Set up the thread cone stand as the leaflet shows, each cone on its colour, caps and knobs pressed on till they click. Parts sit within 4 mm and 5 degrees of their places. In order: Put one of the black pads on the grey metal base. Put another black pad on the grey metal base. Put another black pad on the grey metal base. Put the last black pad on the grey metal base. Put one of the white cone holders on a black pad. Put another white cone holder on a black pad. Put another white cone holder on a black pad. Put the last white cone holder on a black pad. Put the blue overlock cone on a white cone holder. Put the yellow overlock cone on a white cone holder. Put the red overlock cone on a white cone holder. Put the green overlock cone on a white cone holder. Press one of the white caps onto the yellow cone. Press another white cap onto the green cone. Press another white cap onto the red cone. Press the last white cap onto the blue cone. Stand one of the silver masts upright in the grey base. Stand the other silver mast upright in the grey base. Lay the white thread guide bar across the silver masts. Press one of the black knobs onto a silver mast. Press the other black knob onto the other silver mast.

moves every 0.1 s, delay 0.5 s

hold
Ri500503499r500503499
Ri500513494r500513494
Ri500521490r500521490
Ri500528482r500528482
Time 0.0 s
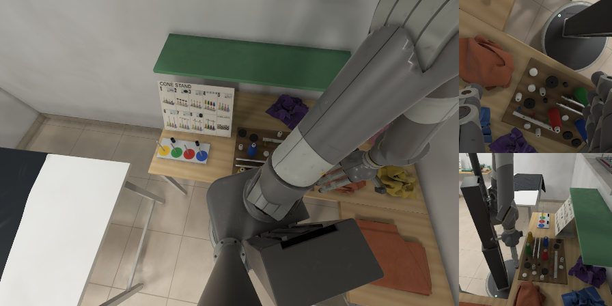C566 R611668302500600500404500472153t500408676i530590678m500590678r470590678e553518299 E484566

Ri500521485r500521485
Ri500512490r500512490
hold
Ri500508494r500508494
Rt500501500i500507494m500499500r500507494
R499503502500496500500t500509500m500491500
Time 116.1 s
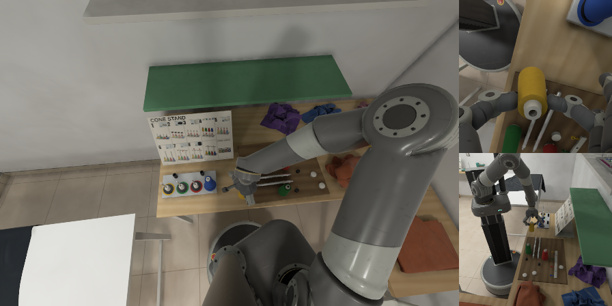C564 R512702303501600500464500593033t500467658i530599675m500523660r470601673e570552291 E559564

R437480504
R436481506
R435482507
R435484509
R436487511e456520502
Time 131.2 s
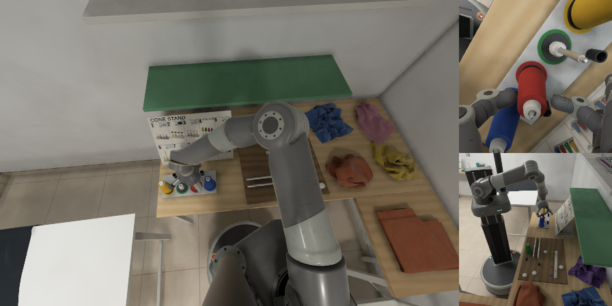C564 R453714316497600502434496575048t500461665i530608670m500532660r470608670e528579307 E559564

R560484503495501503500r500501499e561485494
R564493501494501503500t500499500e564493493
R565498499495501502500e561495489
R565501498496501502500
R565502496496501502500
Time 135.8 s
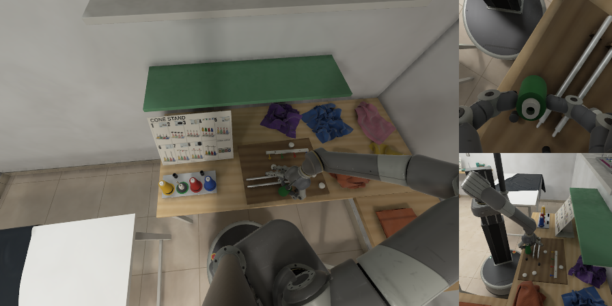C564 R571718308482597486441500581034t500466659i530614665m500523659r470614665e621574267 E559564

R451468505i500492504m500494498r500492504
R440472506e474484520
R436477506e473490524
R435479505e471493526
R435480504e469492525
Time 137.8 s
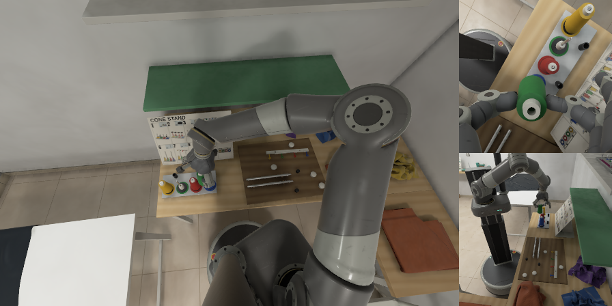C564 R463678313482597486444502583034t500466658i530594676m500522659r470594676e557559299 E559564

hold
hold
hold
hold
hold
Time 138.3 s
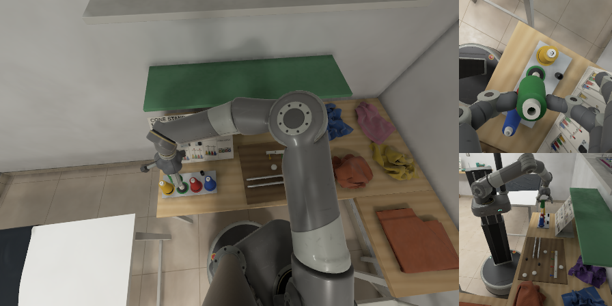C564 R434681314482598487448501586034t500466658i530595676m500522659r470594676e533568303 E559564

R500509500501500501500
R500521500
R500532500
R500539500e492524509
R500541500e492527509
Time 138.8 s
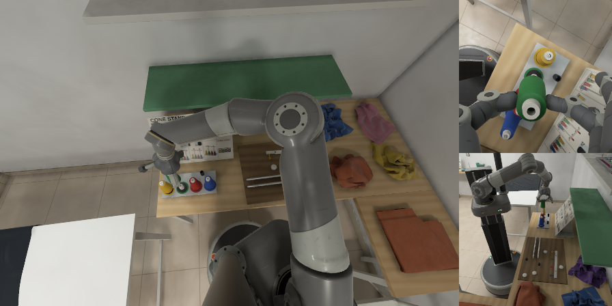C564 R433681314481597488449500586034t500465658i530594676m500522659r470594676e532568303 E559564

R501539500501500500500e492524507
R500529499e493517504
R500519499
R500514500
R501513500m500493496
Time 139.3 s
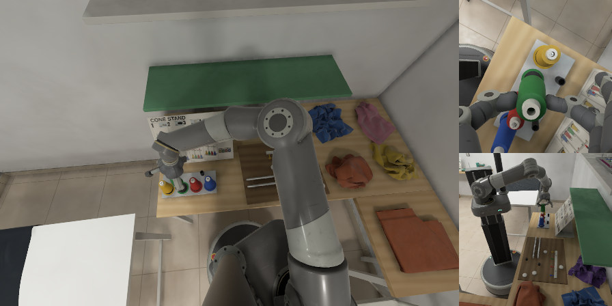C564 R433697314480597489449500586034t500465658i530595676m500522659r470594676e530576306 E559564

R501512499
R500510499
R500506500
hold
hold
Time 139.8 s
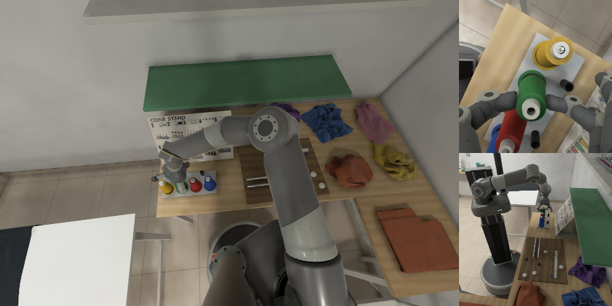C564 R433710314480597489449499586034t500465658i530594676m500522659r470594676e526585309 E559564

hold
Rt500502500m500497499
Rt500499500m500499500
Rt500499502m500501500
Rt500497505m500503500
Rt500497507m500504500
Rt500497506
Rt500501500i500504498m500504500r500504498
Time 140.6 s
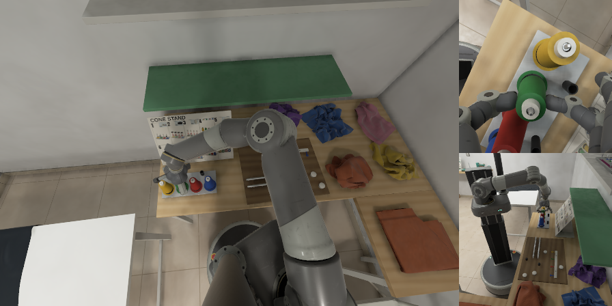C564 R433714314480597489449499586034t500465658i530594676m500522658r470594676e525588309 E559564

Rt500501496i500516491m500508500r500516492
Rt500503493i500520489m500508501r500520489
Ri500520488r500519488
R502494500i500516489r500514490
R506483500500499500500t500500499i500510491r500511491
R519475501500497500500i500507494r500508493
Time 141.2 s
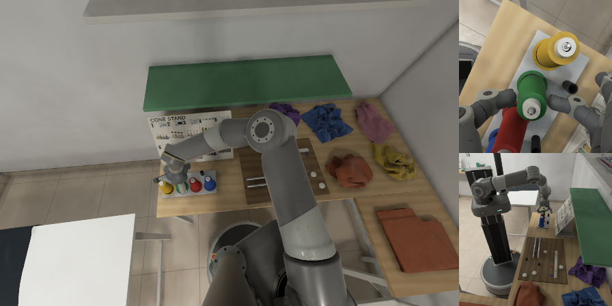C564 R433714314480597490449499586042t500462664i530596676m500527659r470596676e525587309 E559564

R539473502499494499500
R555478504499492498500t500504500i500503498m500495501r500503497
R563486505499491497500r500502499e548484497
R565495506499490497500m500496500
R566502510500490497500
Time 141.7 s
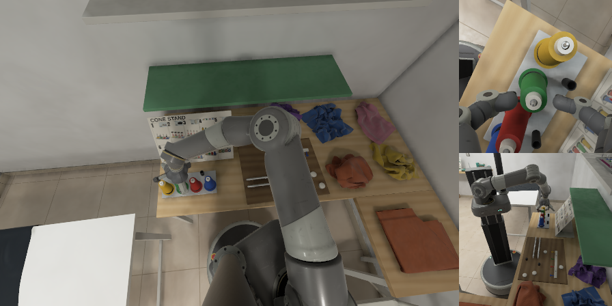C564 R436709314480597489447499585047t500464658i530621660m500534660r470621660e527585309 E559564

R565506514501490497500
R563510517501490497500
R562513518502490497500e535503494
R562515519502490498500e534504493
R561515519502490498500e531503492
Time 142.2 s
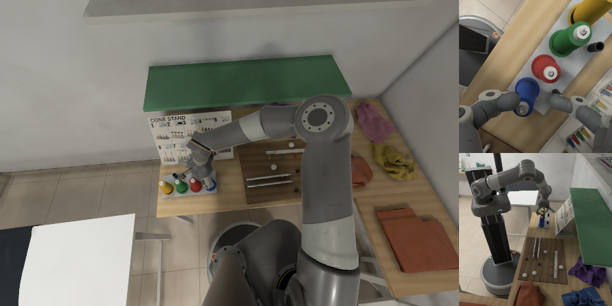C564 R467701317486598487434501575039t500467658i530624658m500530660r470625656e550574307 E559564

R561515518503491498500e530503491
R561515518503491498500e529503490
R562515518503491498500e528504489
R562514517504491498500e526504489
R562514517505490497500e527505488
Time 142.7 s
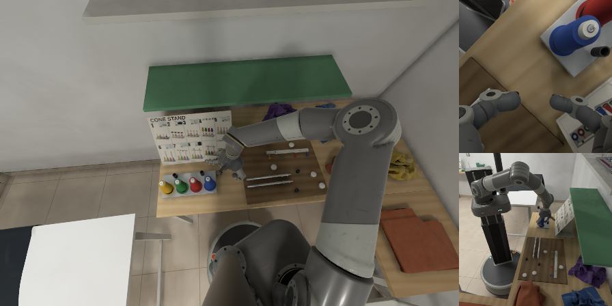C564 R502708327492599488421501561039t500468658i530623658m500529660r470625657e571573303 E559564

R560513516505490497500e525506488
R558513515504491498500
R549511513504493498500
R535508509503495499500
R519504505502497499500
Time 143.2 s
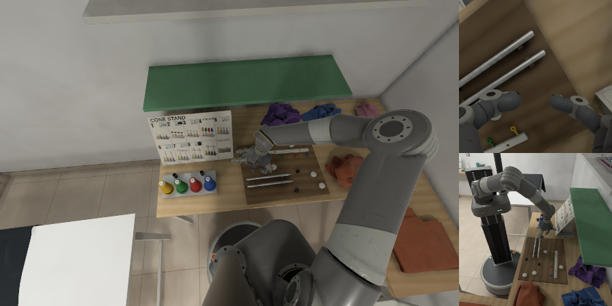C564 R537716337496600493411500546039t500468658i530623658m500529660r470625657e588575297 E559564

R507501502
hold
hold
hold
R500500500
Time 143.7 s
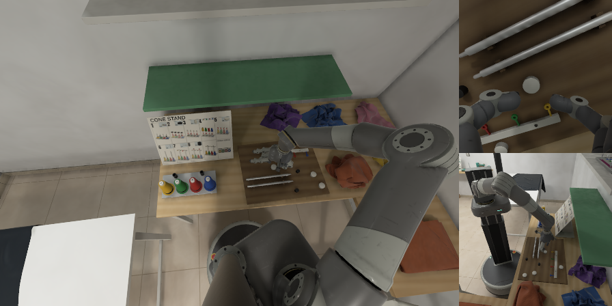C564 R563722344499600499405500533039t500468658i530623658m500529660r470625657e600579291 E559564

R500507500
R500521500
R500527500
R500524500
R499515500
R500507499
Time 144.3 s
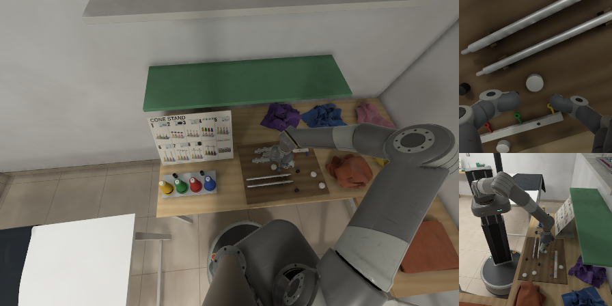C564 R563722345500600500405500532039t500468658i530623658m500529660r470625657e600579291 E559564

R500501500
hold
Rt500508500m500492500
Rt500512500m500488500
Rm500488500
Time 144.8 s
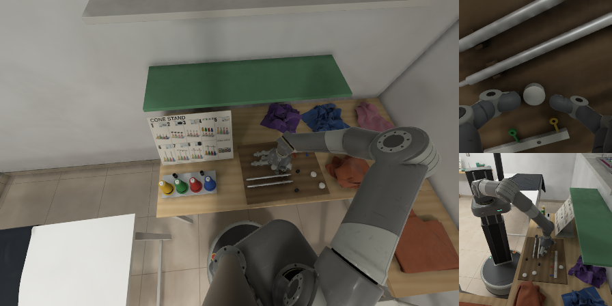C564 R563733345500600500405500532039t500468658i530623658m500529660r470625657e599587294 E559564

Rt500509499m500495500
Rt500497498i500501499m500497498
Rt500498497i500499501m500494496r500497502
Ri500497503r500495504
Rt500502499i500496504m500494498r500494505
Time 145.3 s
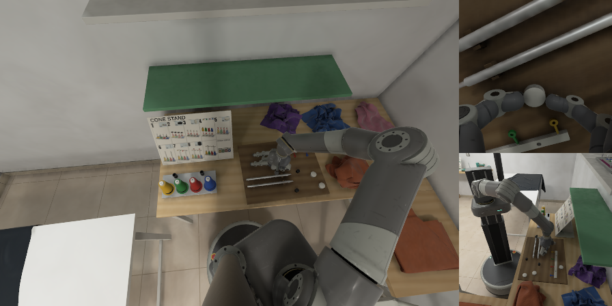C564 R563734345500600500405500532025t500474659i530623658m500523660r470625657e599587295 E559564

Rt500504499i500495504r500492506
Rt500505499i500495504m500495499r500492506
Rt500506498i500495504m500493497r500492506
R500497500i500497502m500492497r500492505
R500493500t500506498i500497502m500491496r500492505
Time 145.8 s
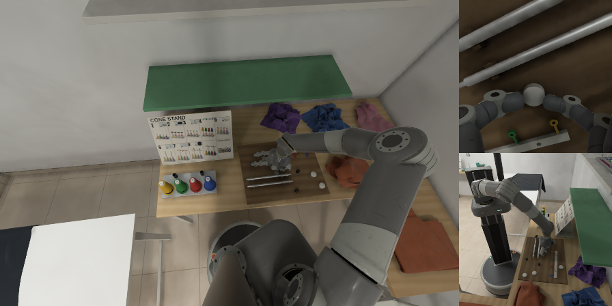C564 R563734345500600500405500532024t500473657i530621660m500520659r470621660e599587295 E559564

R494485499t500507498i500497502m500490496r500492505
R483476498499500500500t500507497i500495503m500489495r500492505e495484498
R468473497i500494504r500492505e486482503
R451476495498500500500i500494503r500492504e476486510
R440480493i500495503e469489514
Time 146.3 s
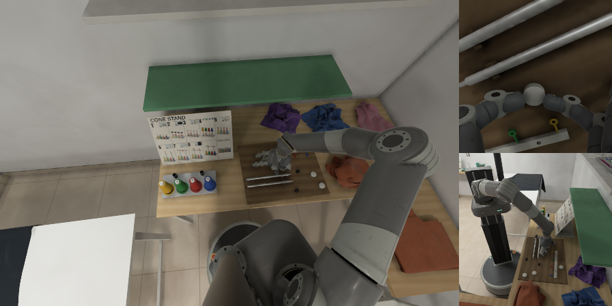C564 R563733345500600500405500532024t500474658i530613667m500520660r470610668e599587294 E559564

R436484493498500500500e467493515
R437486492498499500500i500495503r500497501e466496515
R437486491498499500500e465497514
R437486491
R437487490499500501500
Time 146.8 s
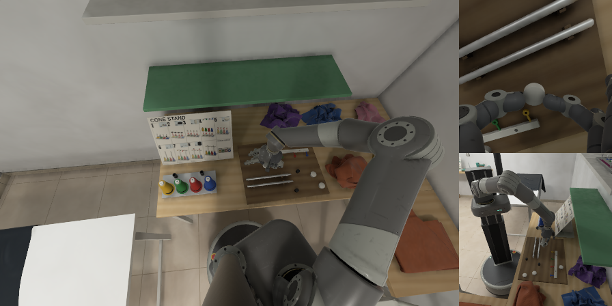C564 R546721343500600498405501532023t500474658i530605672m500520660r470598675e593578295 E559564

R437487489
R437486489e462501508
R437486489e461502507
R438486488e459501505
R438485487e458501503
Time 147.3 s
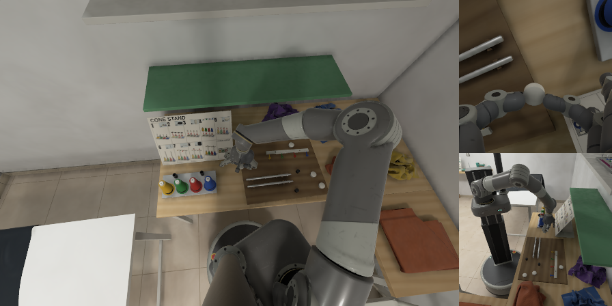C564 R511713338501600496405502532023t500474658i530600675m500520660r470594676e573575303 E559564

R438486486501500500500e457502501
R438486485502500500500e456503499
R438486484
R439487483501500501500
R439490481502500501500
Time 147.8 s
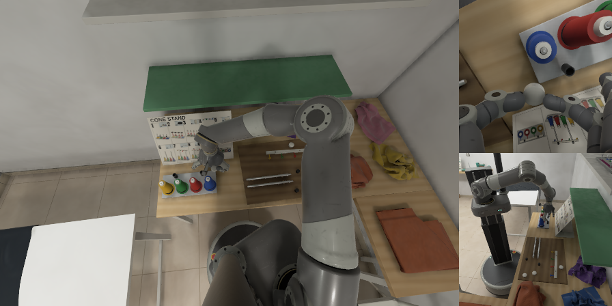C564 R476705332500600495405502532023t500474658i530600675m500520660r470594676e551575307 E559564

R441494478
R443498475502500501500e454511488
R453501478e462512489
R468502483e474511492
R483501491501500501500e486507496
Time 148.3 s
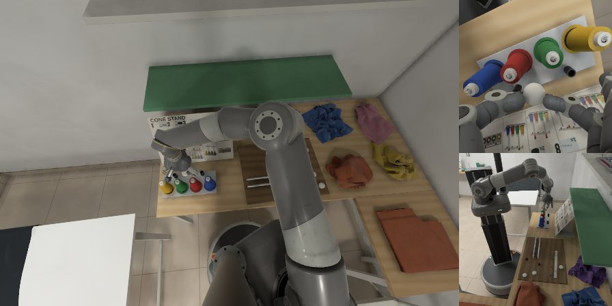C564 R441698323500600497405501532023t500474658i530600675m500520660r470594676e526577306 E559564

R494501497
hold
hold
hold
R501505501
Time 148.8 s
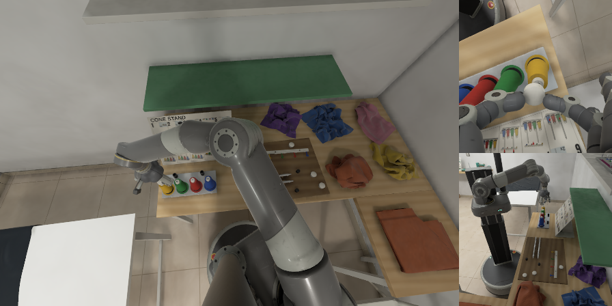C564 R416697312500600499405500532023t500474658i530600675m500520660r470594676e504582300 E559564

R501510501500500499500
R500511501
R500508500
hold
hold
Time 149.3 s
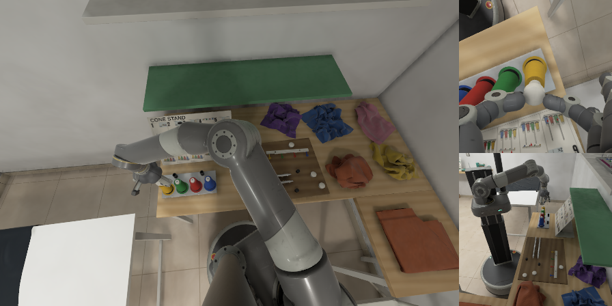C564 R415698311499600500405499532023t500474658i530600675m500520660r470594676e502583299 E559564

R500500499
hold
R500501500t500508496i500500499m500487494r500502499
R500506500t500513494i500502499m500479489r500504498
R500512500t500516492i500500499m500475486r500502499
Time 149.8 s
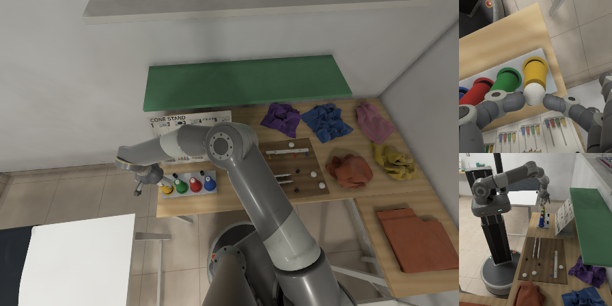C564 R415702312501600500405501532023t500474658i530600675m500520660r470594676e501585299 E559564

R500517499i500497501m500475486
R501521499i500497501r500498501
R501521499i500496502
hold
hold
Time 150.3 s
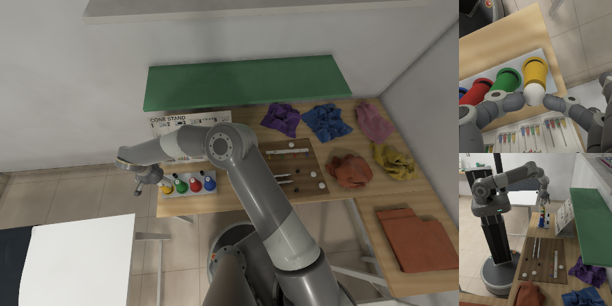C564 R415703312500600500405500532023t500474658i530601674m500520660r470596675e500586300 E559564

R501513499
R501506499
R501500499
R501496499
R501496499
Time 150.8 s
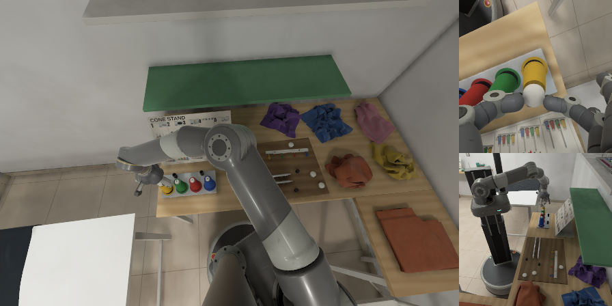C564 R414704313500600500405500532025t500473656i530596676m500520657r470595676e499587300 E559564

hold
Rt500516491i500499500m500474484
hold
Rt500512493m500480488
Rt500504498i500501500m500493497
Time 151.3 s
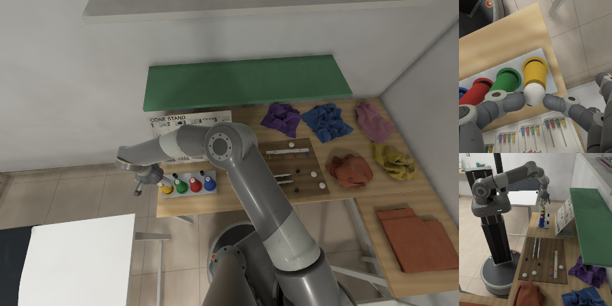C564 R415702312501600500405501532023t500474659i530595676m500520661r470595676e501585299 E559564

Rt500499500m500501500
Rt500498500m500502500
Rt500496500m500504500
Rt500495500m500505500
Rt500495499i500514492m500507499r500514493
R500500500i500520488r500520489
Ri500521487r500520488
Rt500499500i500516489r500516489
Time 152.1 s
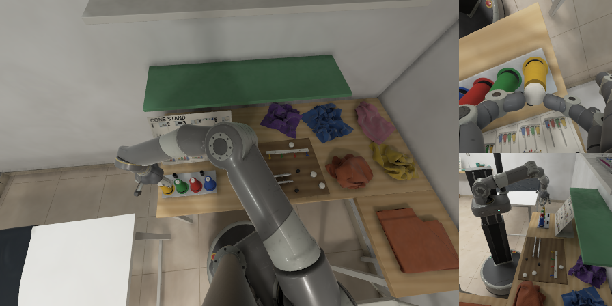C564 R415702312500600500405500532025t500474659i530595676m500521661r470595676e501585299 E559564

R501498500i500511491m500501500r500511491
R505490501i500507494r500508493
R513482502499498500500i500505496
R533482506497494501500r500505496e534483510
R552488509496490501500e549484515
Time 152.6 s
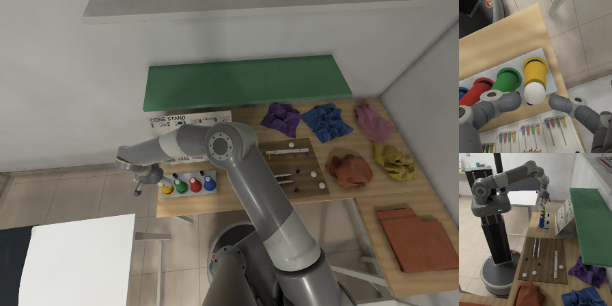C564 R415702312500600500405500532037t500469658i530615665m500529660r470614665e501585299 E559564

R563496512496488500500e555487514
R566502511495488500500r500502498
R566505510495488500500
R568507509496488500500
R568507509497488500500e551494501
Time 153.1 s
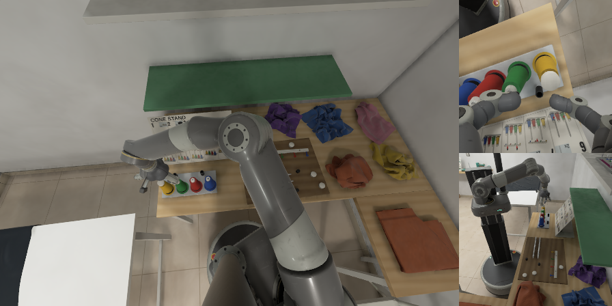C564 R426695314500600498403500526038t500468658i530625657m500529660r470622660e509579301 E559564

R567506508497489499500e550496499
R566506508497489499500
R566507508498489500500
R567508506499489500500
R567508505499488500500e543496487
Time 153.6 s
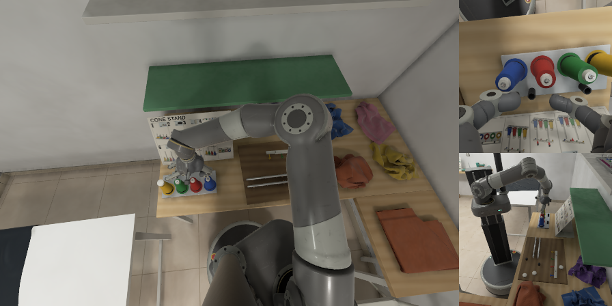C564 R462697319500600491400500502038t500468658i530625657m500529660r470625657e539573306 E559564

R566509504499488500500e543499486
R566510503499488500500
R566511501499488500500
R566511499500487500500
R566511499501487500500
